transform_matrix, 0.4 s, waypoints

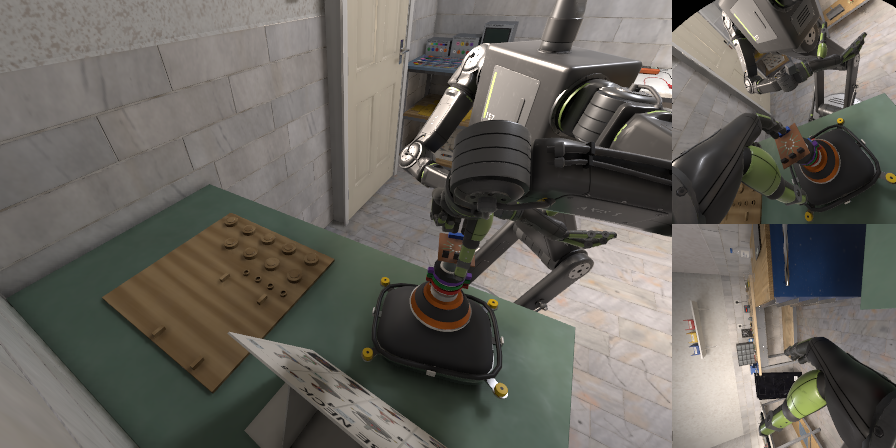R 14 256 244, -93 11 34, -12 80 -59, 96, tips 15 -12 123, 21 106 124, 4 106 125, -13 107 122, -28 104 102. L 392 366 312, 0 0 -100, 47 88 0, 89, tips 15 5 125, 24 -99 126, 6 -99 125, -10 -40 65, -22 -39 58. Base. Camera 641 686 650, -13 -77 -62, -98 19 -3
right matrix: 0.333 -0.124 -0.935 0.014 0.594 0.797 0.106 0.256 0.732 -0.591 0.339 0.244; gripper: 0.096; thumb: 0.015 -0.012 0.123; index: 0.021 0.106 0.124; middle: 0.004 0.106 0.125; ring: -0.013 0.107 0.122; little: -0.028 0.104 0.102
left matrix: -0.883 0.469 0.002 0.392 0.469 0.883 -0.002 0.366 -0.002 -0.001 -1.000 0.312; gripper: 0.089; thumb: 0.015 0.005 0.125; index: 0.024 -0.099 0.126; middle: 0.006 -0.099 0.125; ring: -0.010 -0.040 0.065; little: -0.022 -0.039 0.058
base: 0.000 0.000 0.000

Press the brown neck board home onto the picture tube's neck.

right matrix: 0.321 -0.117 -0.940 0.014 0.600 0.793 0.106 0.257 0.733 -0.597 0.325 0.244
left matrix: -0.885 0.466 0.002 0.400 0.466 0.885 -0.002 0.381 -0.003 -0.001 -1.000 0.283; thumb: 0.015 0.006 0.125; index: 0.024 -0.099 0.125; little: -0.021 -0.040 0.059
